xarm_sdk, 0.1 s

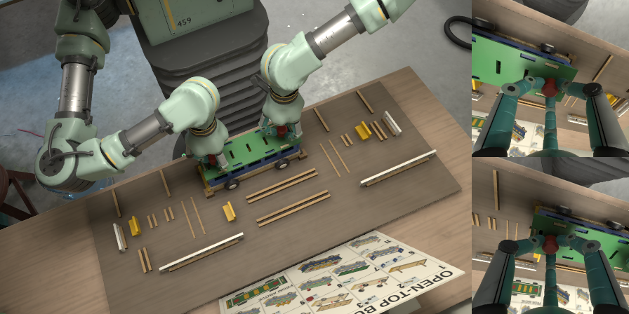R 375 -100 133, 0 0 -100, 26 97 0, 21, tips 0 -18 146, 16 10 145, -16 10 145. L 376 85 133, 0 0 -100, -75 66 0, 21, tips 0 18 146, 17 -9 146, -16 -9 146. Base. Camera 781 -131 914, -44 9 -89, 38 92 -9
right.set_servo_cartesian([375.1, -100.1, 133.2, -180.0, 0.0, 165.2])
right.set_gripper_position(128)
right.move_thumb(0.0, -18.4, 146.1)
right.move_index(16.1, 9.9, 145.1)
right.move_middle(-15.8, 10.2, 145.1)
left.set_servo_cartesian([376.2, 84.7, 133.2, -179.9, 0.0, -131.1])
left.set_gripper_position(127)
left.move_thumb(0.0, 18.1, 145.7)
left.move_index(16.6, -9.4, 146.3)
left.move_middle(-16.3, -9.0, 146.2)
base.move(0.0, 0.0, 0.0)

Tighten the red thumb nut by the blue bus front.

right.set_servo_cartesian([375.5, -101.3, 134.0, -180.0, 0.0, 165.7])
right.set_gripper_position(38)
right.move_thumb(0.0, -11.4, 143.1)
right.move_index(9.1, 4.9, 142.1)
right.move_middle(-9.8, 3.2, 141.1)
left.set_servo_cartesian([376.3, 84.5, 133.1, -180.0, -0.1, -130.6])
left.set_gripper_position(38)
left.move_thumb(1.0, 10.2, 142.7)
left.move_index(6.6, -2.4, 141.3)
left.move_middle(-6.3, -6.0, 142.2)
base.move(-0.1, 0.0, 0.0)
